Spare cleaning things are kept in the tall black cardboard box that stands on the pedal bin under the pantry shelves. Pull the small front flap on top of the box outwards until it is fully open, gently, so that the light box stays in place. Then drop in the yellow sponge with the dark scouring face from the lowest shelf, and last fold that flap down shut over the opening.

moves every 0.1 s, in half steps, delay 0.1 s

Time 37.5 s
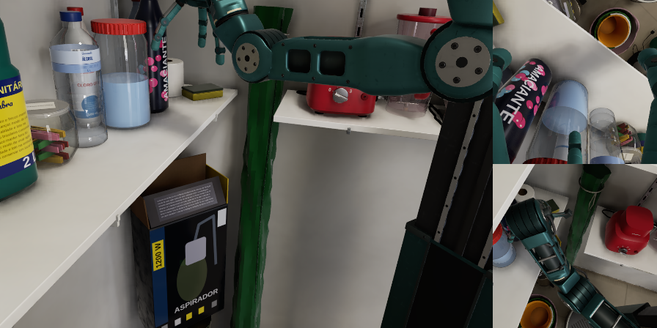C523 R471530486487599505485503401148t500416653i573542653m427542653e508524440

hold
R500504500
R500514500e500514500
R500528500e500528500
R501540498e500540500
R500548500e501548498
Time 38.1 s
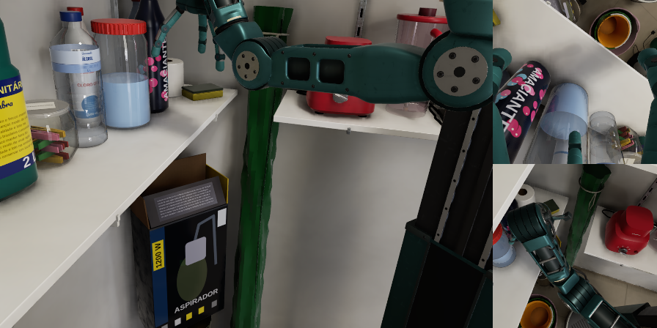C523 R471534486487599505485503401148t500416653i573542653m427542653e508528440

R500546500e500546500
R500544500e500544500
R501544498e500544500
R501540498e500540500
R500532500e500534500
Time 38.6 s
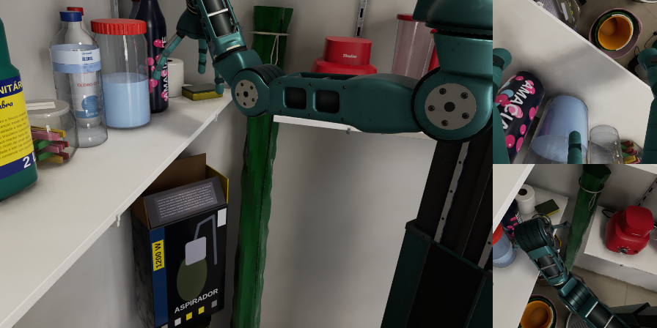C523 R471547486487599505485503401148t500416653i573542653m427542653e508540440

R500536500e500536500
R500536500e500536500
R500538500e500538500
R500538500e500538500
R501536498e500536500
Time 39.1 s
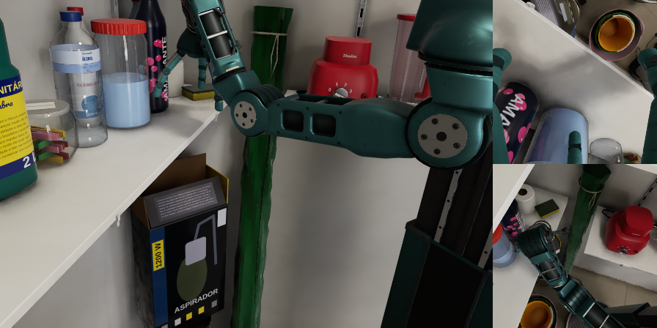C523 R471557486487599505485503401148t500416653i573542653m427542653e508550440

R501530498e500532500
R500524500e499526502
R500512500
hold
hold
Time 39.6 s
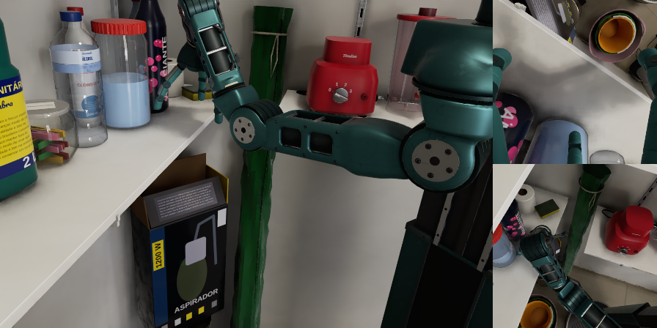C523 R471563486487599505485503401148t500416653i573542653m427542653e508558440

hold
hold
R500502507504498501500t500502500i499499500m501499500
R499502514510496500500t500507500i494497500m506497500
R503504522516494499500t500512500i490494500m510494500
R508506529522492501500t500511500i490494500m510494500
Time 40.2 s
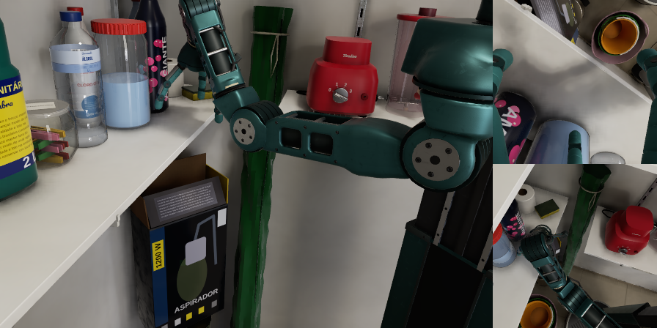C523 R471563488487599508487506401146t500419653i570541653m430541653e508559440

R523504530526490505500t500508500i496498500m504498500
R538502526531488506500i497498500m503498500
R560498513534488508500t500497501i495497501m505497501
R578496496533490510500t500510502i477487501m523487501
R592498482530490510500t500501499i499500499m501500499
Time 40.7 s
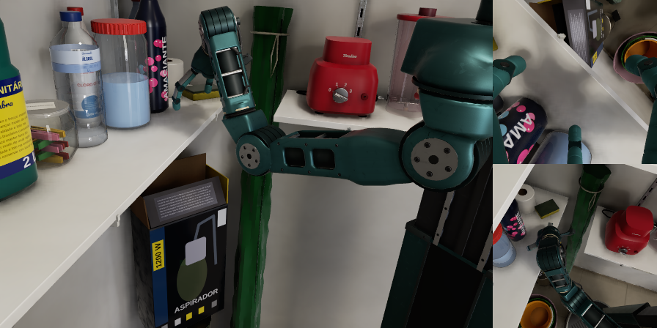C523 R479564495481593532496531405122t500430653i560535653m440535653e513574440

R595508471528490509500t500509500i492495500m508495500
R584534466529490505500t500496498i510506498m490506498
R565560467529492502500
R532582474525492497500
R502596481522494494500
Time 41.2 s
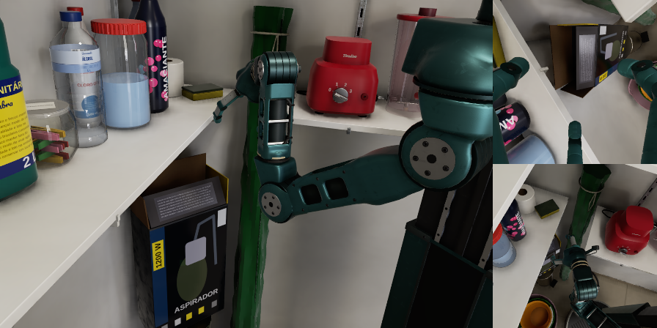C523 R501569489471579554501557418113t500433653i556532653m444532653e526599434

R482600487519494492500
R476600492516494492500
R473600499516494492500
R472598504515492494500
R472598507515490494500
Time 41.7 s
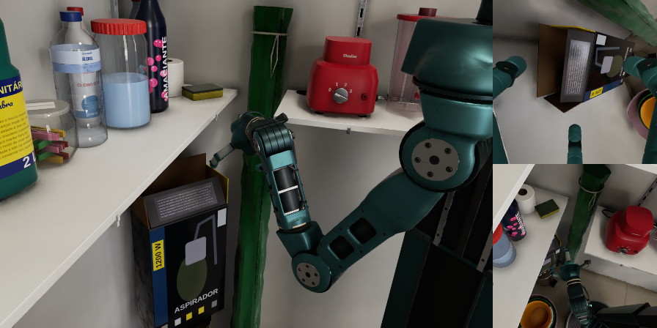C523 R498596486473570566510570430119t500432652i559534652m441534652e545622412

R474598508515490494500
R473598509513488492500
R474596511512486494500
R480588510509486494500
R486576509509488494500
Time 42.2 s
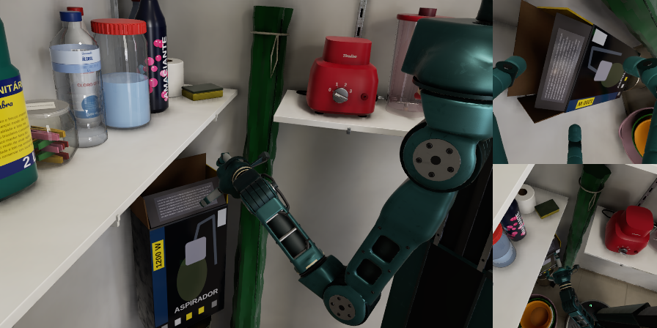C523 R490622489470563571522577441119t500432652i559534652m441534652e558629401

R490554507506492495500
R492534504502494497500
R496514502
R499504502
hold
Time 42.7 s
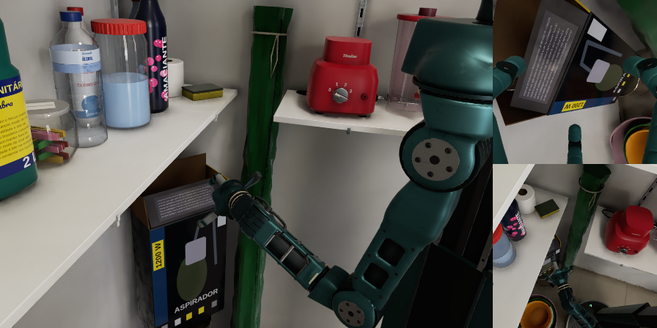C523 R487636490467561572529579446119t500432652i559534652m441534652e561630399

hold
R491500508498500499500
R480502517494498498500
R463504532490498497500
R450506543485498494500
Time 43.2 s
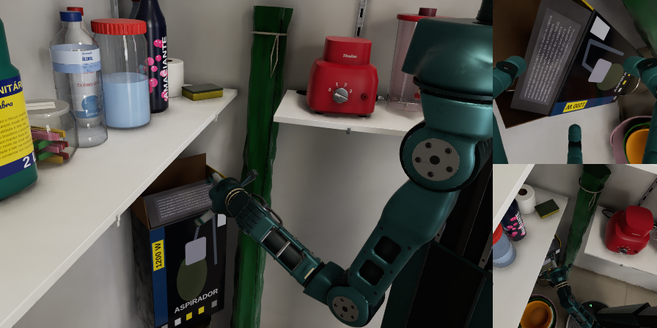C523 R484636493467564570530577444119t500432652i559534652m441534652e559629401

R444504548482496491500
R443504549480496493500
R447504547480496493500
R452504544480494493500
R459514537483496492500
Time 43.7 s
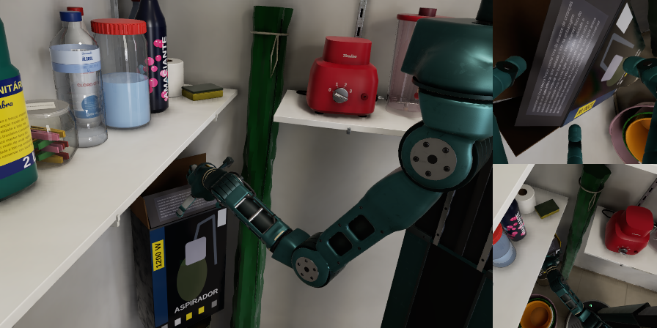C523 R469638506470577556537564433119t500432652i559534652m441534652e543620417

R467524533485498494500
R481534521489498494500
R493536510
R498530499
R506516492
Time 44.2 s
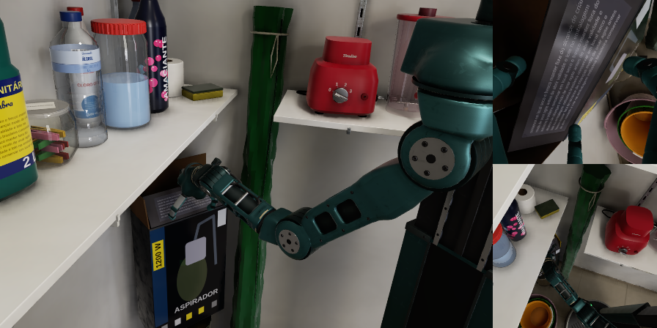C523 R464646512473584548541555427119t500432652i559534652m441534652e535611426

R514504481503500502500
R521494473506500505500
R524492468510500507500
R527494468512500507500
R527500468512500507500t500501501
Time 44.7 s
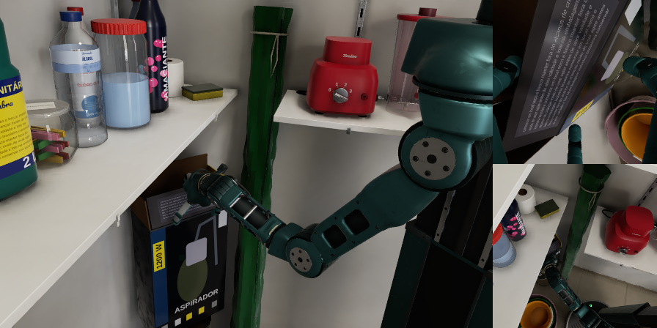C523 R468646506470580553539561431120t500431652i559534652m441534652e540617420

R526508469512500507500
R522514471512500507500t500502501
R521520473512500507500
R522524474514500508500
R522528474514502508500t500501500
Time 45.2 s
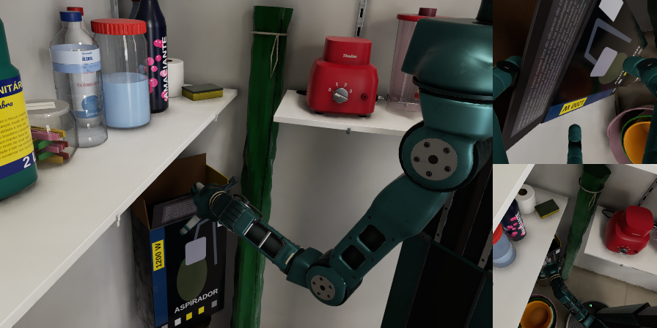C523 R474649498465570562535571439119t500432653i559534652m441534652e550625410

R521528476512502507500
R517530478512500507500
R514528485512500507500t500500499
R510526487511500506500
R507522490508500506500
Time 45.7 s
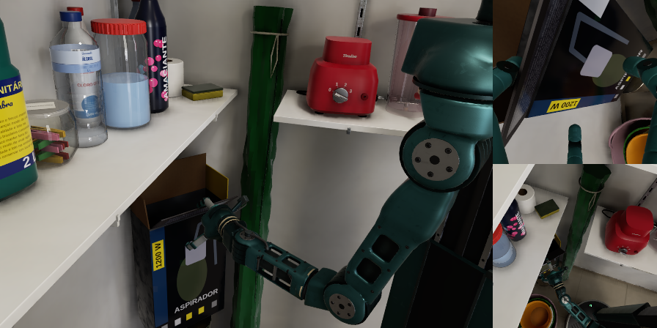C523 R479656493461560570530580448118t500433652i559534652m441534652e558629402

R506520492505500504500t500499500
R505514494
R505512494
hold
hold
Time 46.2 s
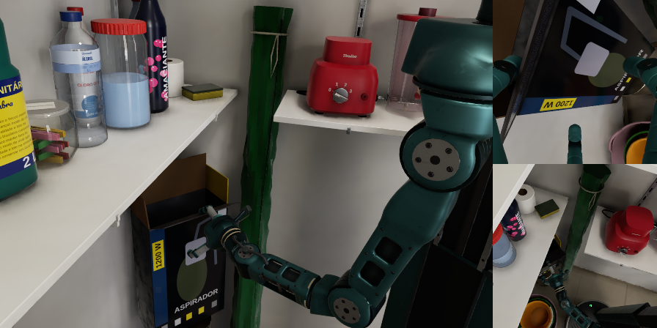C523 R481660491460557572528582450120t500430652i559534652m441534652e559629400

Rt500503501
hold
R501500498t500502501i502501501m498501501
R505494494t500496500i507504500m493504500
R511484486500498500500t500488500i511506500m489506500
R523470470t500486500i512507500m488507500
R535458457500502503500
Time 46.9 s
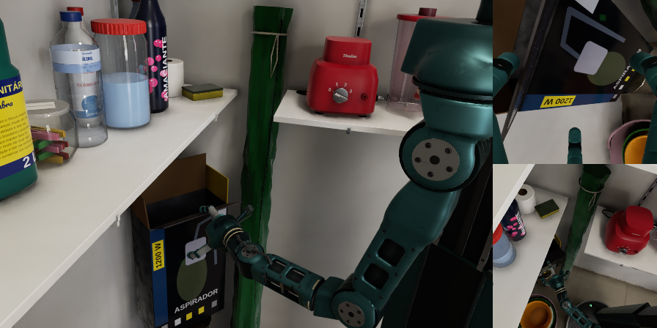C523 R482658488459557571528582450140t500421653i568539652m432539652e561630399

R542440454499504504500t500497500i503502500m497502500
R542422461498506506500
R536412472497510510500
R529408485495512514500
R525404497494514515500
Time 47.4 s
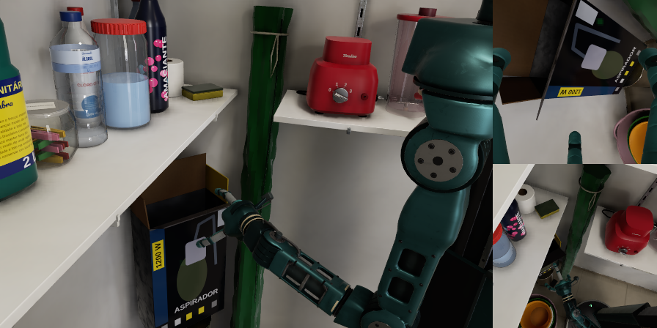C523 R493639478460556573519583447148t500415653i573542652m427542652e572631390

R523400503494514518500
R521400509494514518500
R519400512491514518500
R518400516491514518500
R518402519493514520500
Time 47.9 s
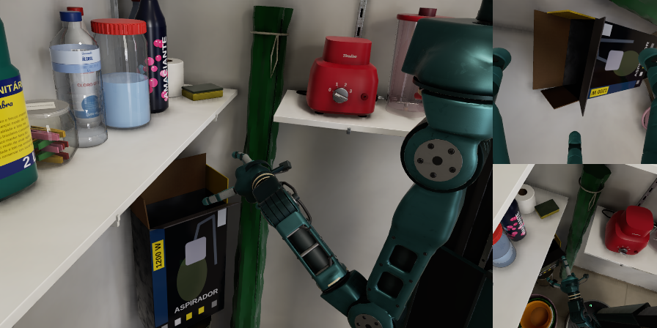C523 R499611479460554574498580440148t500415653i573542652m427542652e568631393

R517404520491514521500
R519402524489514522500
R519406527487514523500
R520410530485516526500
R515422534484516528500
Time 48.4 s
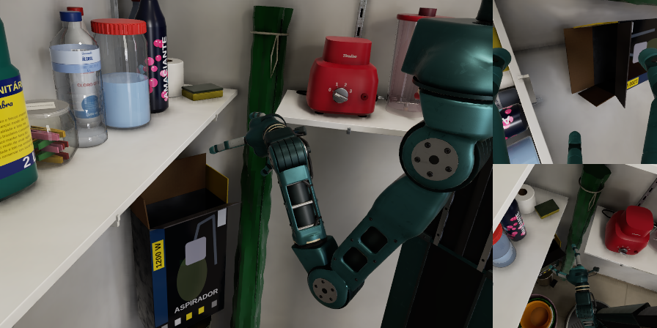C523 R504585486458553573474571434148t500415653i573542652m427542652e551625408

R508434536484516528500
R498444536482516527500
R491450536482516527500
R485456539482516527500
R480458540482514527500
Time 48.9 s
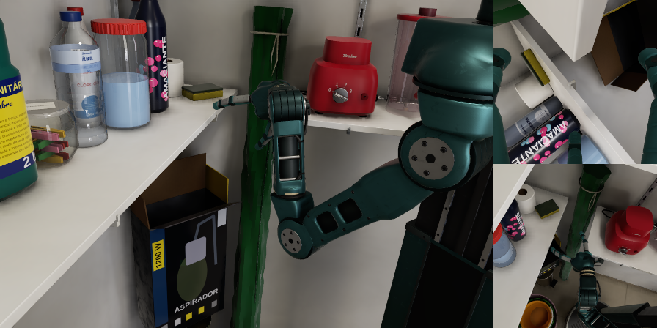C523 R504569496454553571448549430148t500415653i573542652m427542652e536611427

R478460539482514527500
R478460539481516526500
R475462539481516526500
R471464538481516526500
R471468538482516524500
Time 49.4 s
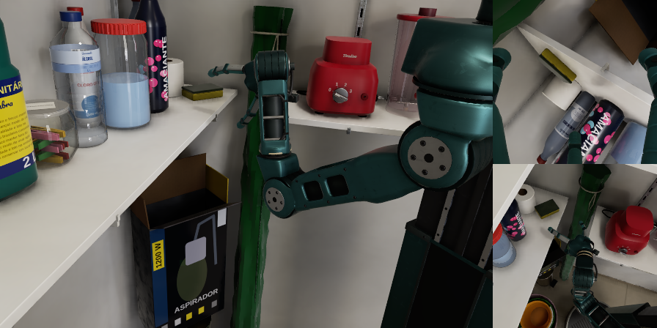C523 R497558507451554568429521433148t500415653i573542652m427542652e527595439

R471470538483516525500
R470472540482516527500
R470474540481516526500
R469476541481516526500
R467480540483518525500
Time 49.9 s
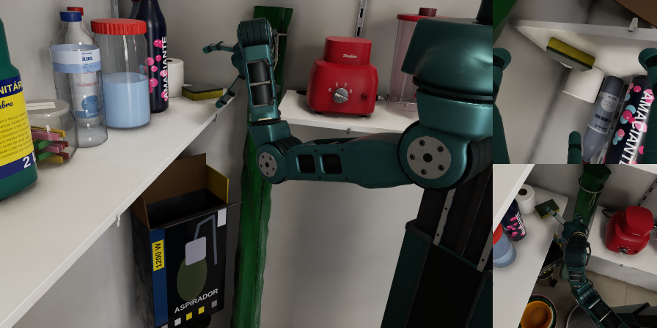C523 R489551518449554567418491444148t500415653i573542652m427542652e523579447

R469484541483518525500
R470488543483518525500
R477490540485516524500
R482492537487514520500
R488494526492510514500
